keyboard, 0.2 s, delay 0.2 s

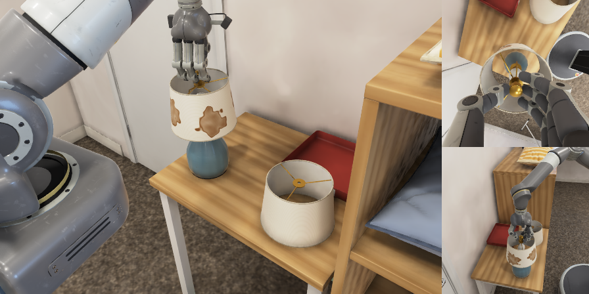R -95 448 963, 0 100 0, -32 0 -95, 23, tips 0 -23 176, 30 15 177, 0 23 178, -30 17 177. Camera 786, -4 59 80, 100 7 0

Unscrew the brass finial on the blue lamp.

> z5 thumb 0 -5 1 index 0 2 0 middle 0 5 1 ring 0 3 0
